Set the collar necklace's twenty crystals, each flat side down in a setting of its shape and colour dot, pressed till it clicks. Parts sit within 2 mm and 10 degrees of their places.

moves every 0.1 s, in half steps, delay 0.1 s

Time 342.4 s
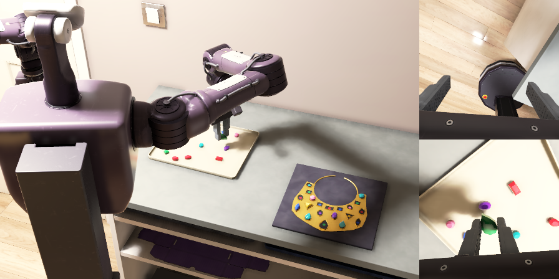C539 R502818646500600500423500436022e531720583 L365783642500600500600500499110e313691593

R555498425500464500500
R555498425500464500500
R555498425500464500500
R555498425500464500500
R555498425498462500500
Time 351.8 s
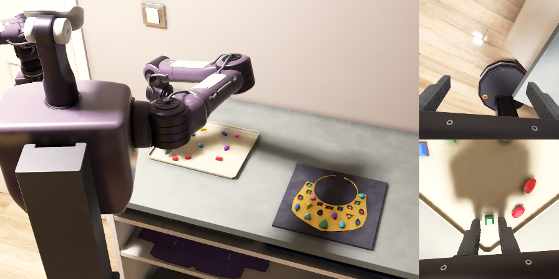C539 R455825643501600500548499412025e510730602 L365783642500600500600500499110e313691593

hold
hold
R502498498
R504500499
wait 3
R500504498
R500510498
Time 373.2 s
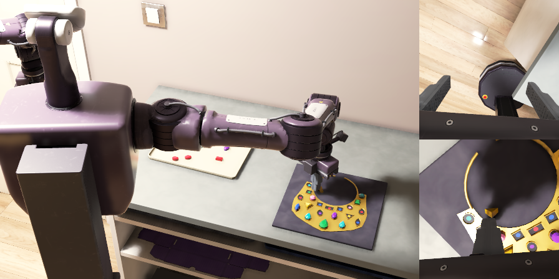C539 R568824592500600499564500423000e544725529 L365783642500600500600500499110e313691593

R507496505
R506498503
R506498503
R506498503
R505498505
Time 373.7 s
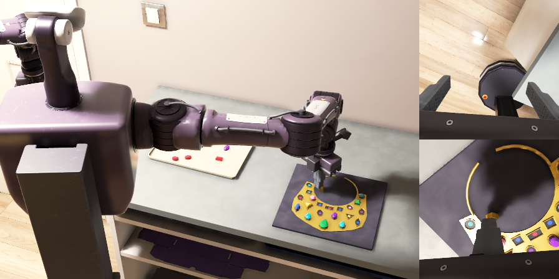C539 R571824593500600500564500423000e544725531 L365783642500600500600500500110e313691593

R504498503500500500528
R502496500500492500500
R500496500500482500500
R500496500500474500500
R500498498502466500500
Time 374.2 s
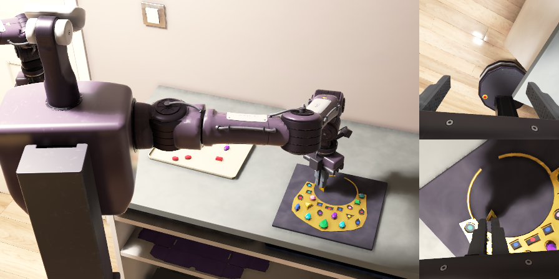C539 R572824594500600499569500428013e544725533 L365783642500600500600500499110e313691593

R500498498502462500500
R500498498500464500500
R500500500500466500500
R500500498500470500500
R500500498500478498500
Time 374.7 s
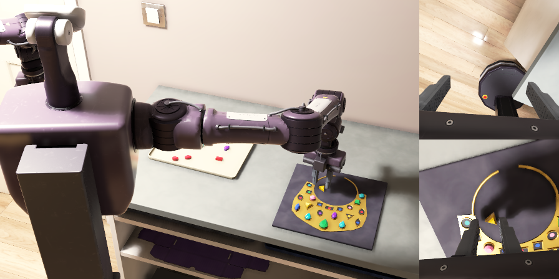C539 R573824595499600500589500454028e544724534 L365783642500600500600500499110e313691593

R500500498500486498500
R498498498
hold
hold
R498504500
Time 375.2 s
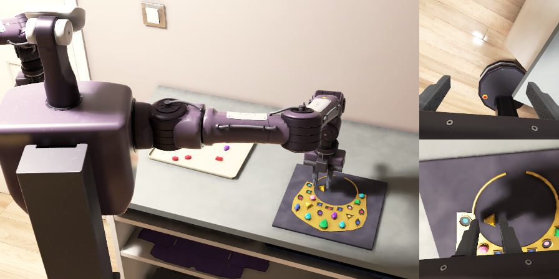C539 R573824595500600500594500465028e544724534 L365783642500600500600500499110e313691593

R498512500
R498510498500498500500
R498506498
R498502498
hold
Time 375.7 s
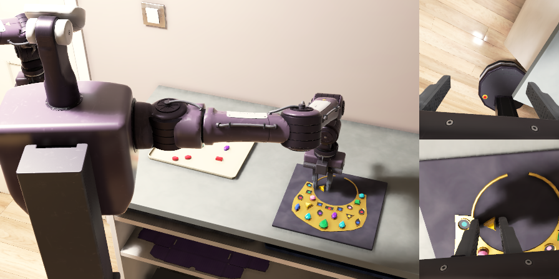C539 R573827595500600500594500466028e544724535 L365783642500600500600500499110e313691593

hold
R498496498502500500472
hold
hold
hold
hold
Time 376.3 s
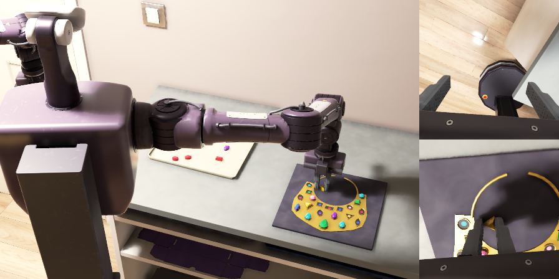C539 R573827595500600500594500466016e544724534 L365783642500600500600500499110e313691593

hold
R498490498
R498474498
R501466494500504500500
R504470484500510500500
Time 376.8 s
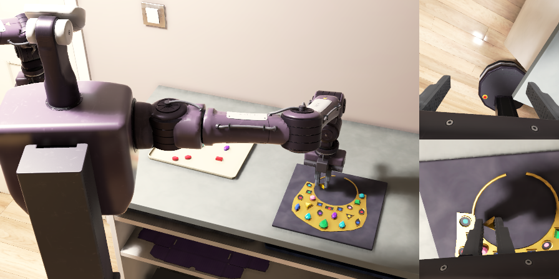C539 R573823595500600501594500466016e544724533 L365783642500600500600500499110e313691593

R510478471498518500500e497508481 Le503500505
R520482456500526500500
R529488439500528500500
R535496422500530500500
R537502422500530500500e493490467
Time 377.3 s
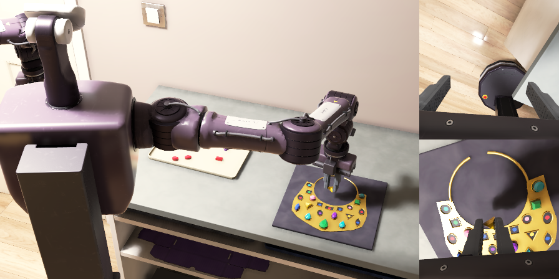C539 R579819583500600500585500447016e543725525 L365783642500600500600500499110e313691593

R534506430500530500500e495490477
R526510443498528500500e494500485
R520512458500526498500
R512510471500520498500
R507508481500514500500
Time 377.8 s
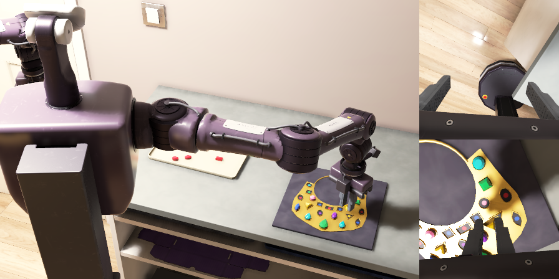C539 R587822568500600500567500426016e541724517 L365783642500600500600500500110e313691593

R503506490500508500500
hold
hold
hold
R496506497
R497512495
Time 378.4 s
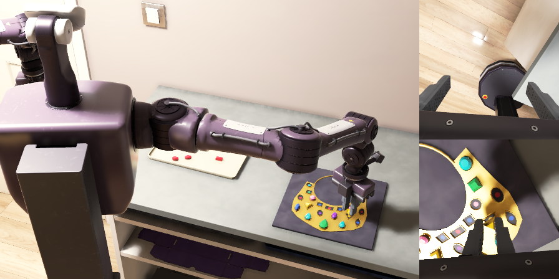C539 R588823566500600500563500423016e541725517 L365783642500600500600500499110e313691593

R496510497
R498506498
R498504498
R498504498
R498506498
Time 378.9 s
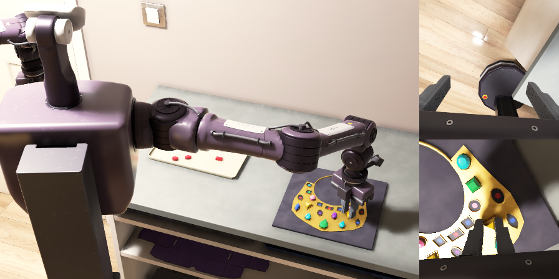C539 R588826566500600500564500423016e541725518 L365783642500600500600500499110e313691593

R498512498
R498516498
R498518498
hold
R498516498
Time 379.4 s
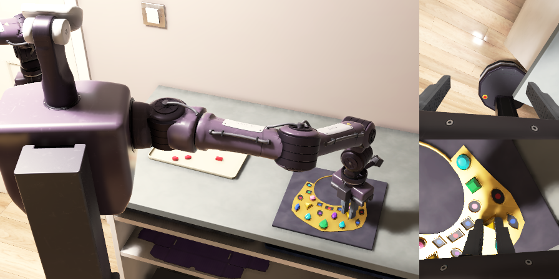C539 R588826566501600500563500423016e541725519 L365783642500600500600500499110e313691593

R498510498
R498502498
R496498497
R496492497
hold
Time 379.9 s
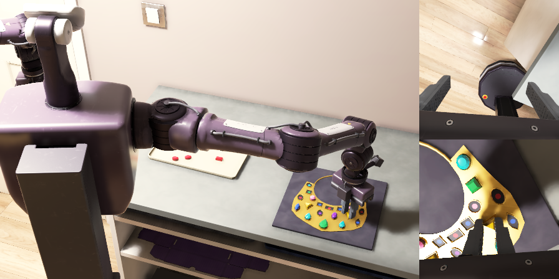C539 R588826566500600500563500423016e541725518 L365783642500600500600500499110e313691593

hold
hold
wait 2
R498496498
R498494498
hold
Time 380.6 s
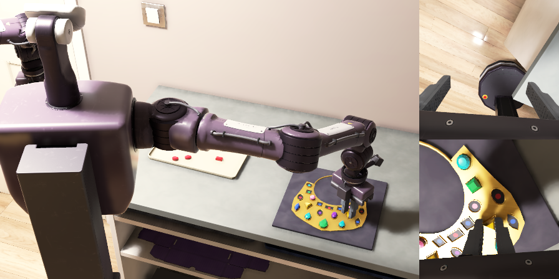C539 R588826566500600500563500423016e541724518 L365783642500600500600500500110e313691593

hold
hold
R498500498
R498504498500500500510
R498504498500500500505
hold
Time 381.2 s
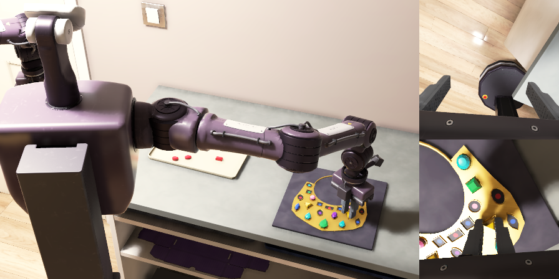C539 R588826566500600500563500423016e541724518 L365783642500600500600500500110e313691593

hold
R498496498
R498486498
R496476499
R489472505
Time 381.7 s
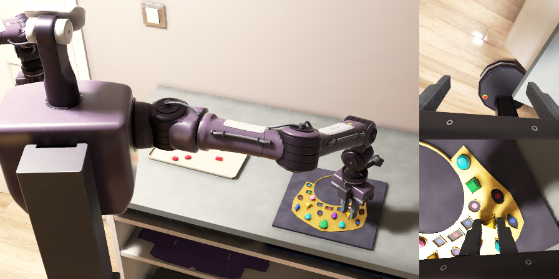C539 R588825566500600500563500423021e541724518 L365783642500600500600500499110e313691593

R478474511500500500505
R464478527
R448482541500502500500e503486506
R430486553e505488511
R416492563e507500519
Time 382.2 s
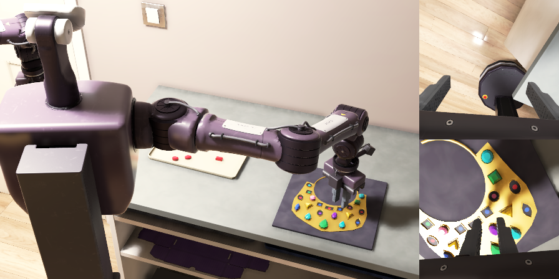C539 R580819572500600500563500422021e540722516 L365783642500600500600500499110e313691593

R414496567500502500500e510506528
R414496567e511504536
R412498566e512502544
R414498567e511504552
R412498566500502502500
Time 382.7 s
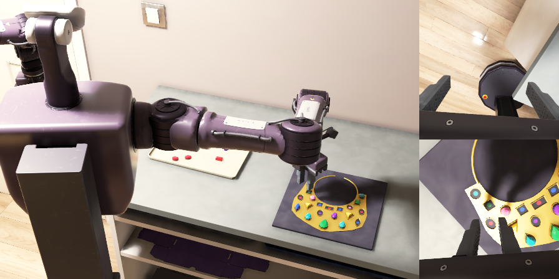C539 R557818591500600500562500422026e543723523 L365783642500600500600500500110e313691593

R412496566
R414498565500502500500
R414498565
R412498566
R412498566
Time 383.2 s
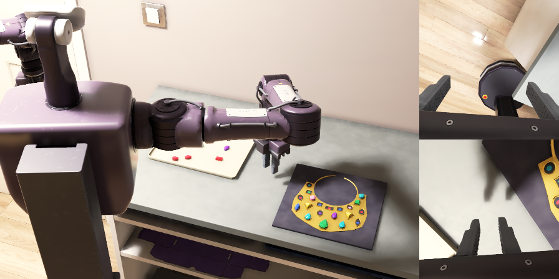C539 R533818609500600500561500421026e544723541 L365783642500600500600500499110e313691593

R414498567500502500500e487496595
R414498567e478492598
R414496569502502500500e470494597
R414498567
R414500567
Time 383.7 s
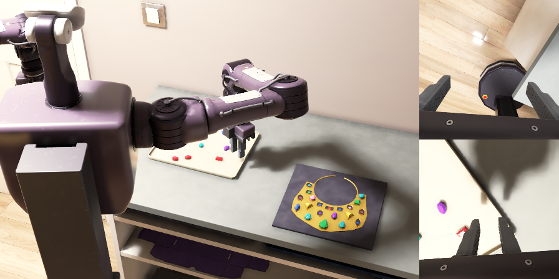C539 R510818629500600500560500420026e539723567 L365783642500600500600500500110e313691593

R416504563500502500500
R423510556
R435514547
R453516536
R466518526502502500500
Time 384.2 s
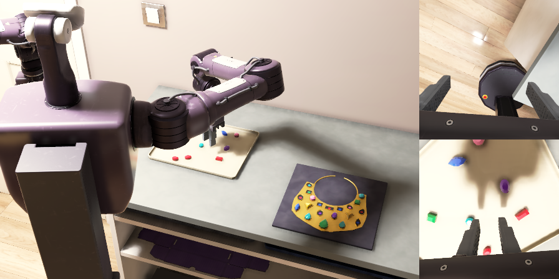C539 R488821646500600499559499419026e526725588 L365783642500600500600500500110e313691593

R478516515
R489514507
R496506501
hold
hold
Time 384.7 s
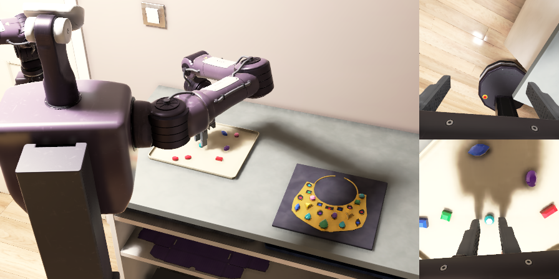C539 R483825650500600500558500419026e522727594 L365783642500600500600500499110e313691593

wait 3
R501498496
hold
R500498498
hold
R500500498
R500508498
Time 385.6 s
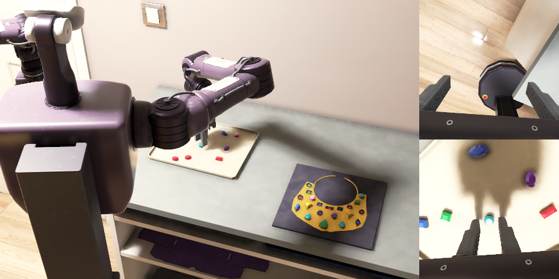C539 R483825650500600500558500418026e522727593 L365783642500600500600500499110e313691593

R500514498
R500512500
R500508498
hold
hold
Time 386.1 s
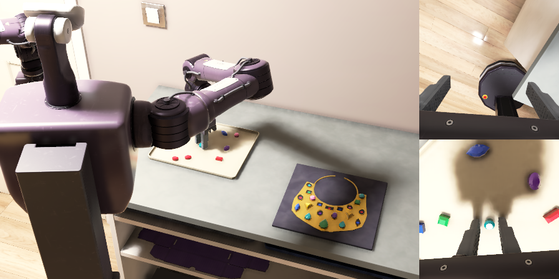C539 R483828650500600500558500418026e521729594 L365783642500600500600500499110e313691593

R498498498500500500474
hold
hold
R500498498
hold
hold
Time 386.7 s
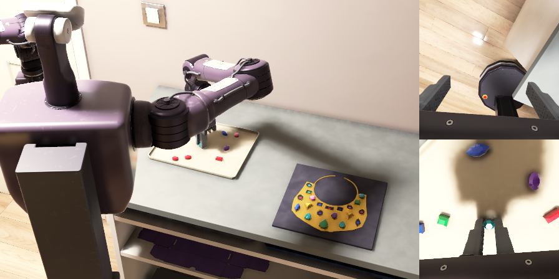C539 R483828650500600500558500418014e521729594 L365783642500600500600500499110e313691593

R500496498
R498484498e495490507
R501474496e500484502
R509468491
R518468486500502500500
R534474474500504500500
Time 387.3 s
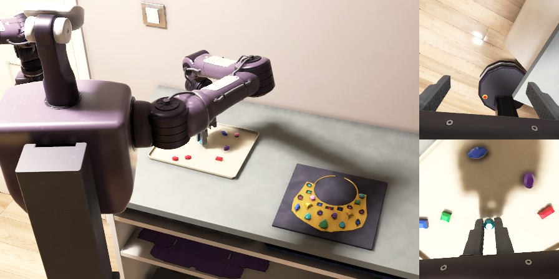C539 R484823650500600500558500418014e523726593 L365783642500600500600500499110e313691593

R554478463500506500500
R573484452500506500500
R587490444500506500500
R589496440
R589498440498504500500
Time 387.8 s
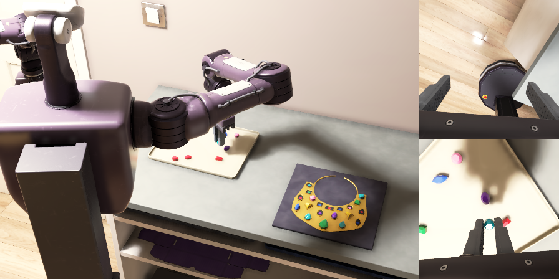C539 R501818639500600500554500416014e534723578 L365783642500600500600500499110e313691593

R589498440498506500500
R587498440500506500500
R587498440500506498500
R589498440500506498500
R589498440500506500500
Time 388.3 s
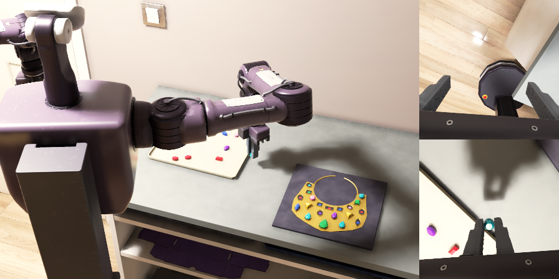C539 R526818623500600500550500413014e543723556 L365783642500600500600500499110e313691593

R587500440500506500500
R587500440500506498500
R587502442500506498500
R576506448500504500500e499504467
R563510456500504500500e499506480
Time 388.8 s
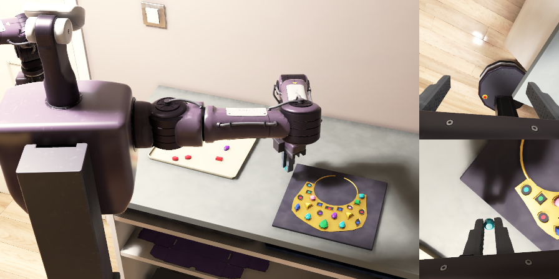C539 R551819607500600500545500410014e544723538 L365783642500600500600500499110e313691593

R547510466500506500500e497506490
R534510476500506498500
R520510485
R512510490
hold
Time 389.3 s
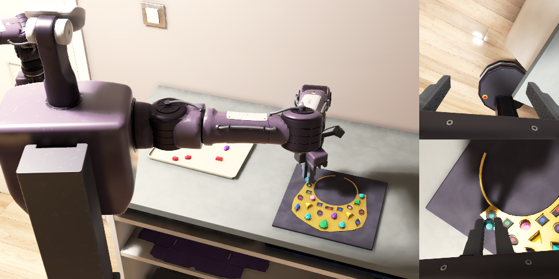C539 R564822599500600500541500409014e544724533 L365783642500600500600500499110e313691593

hold
hold
R498498498
hold
R498504498500502500500
R500510498
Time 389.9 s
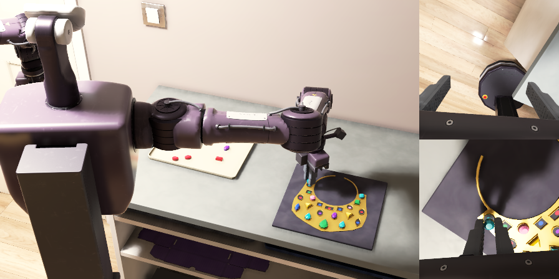C539 R564823598500600500541500409014e544724534 L365783642500600500600500499110e313691593

R500510498
R498506498
R498504498
R498504498
R498508498
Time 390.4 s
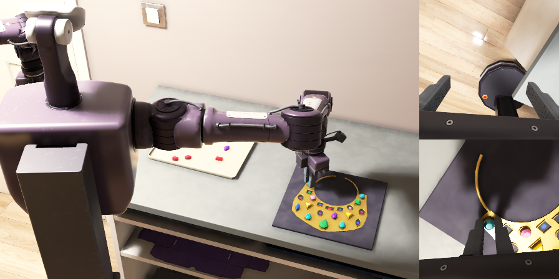C539 R565826598500600500540500408014e544724535 L365783642500600500600500499110e313691593

R496510499
R498514498
R498516498
R498516498
R498514498
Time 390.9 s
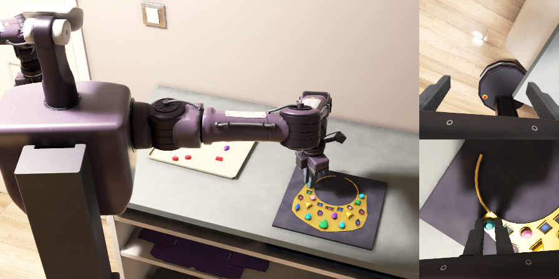C539 R565827598501600500540500408014e544724536 L365783642500600500600500499110e313691593

R498508498
R498500498
R498496498
R498490498
R496490497
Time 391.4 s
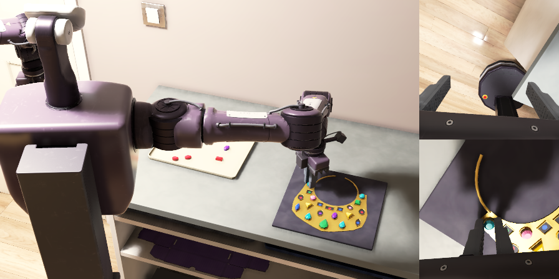C539 R565826598500600500540500408014e544724535 L365783642500600500600500499110e313691593

hold
hold
hold
R498500498
R498502498500500500510
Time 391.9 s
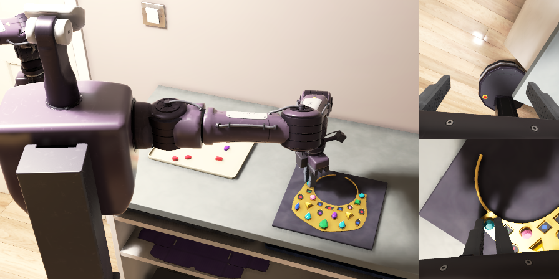C539 R565826598500600500540500408014e544724534 L365783642500600500600500500110e313691593

R498500498500500500505
R498498498
hold
hold
hold
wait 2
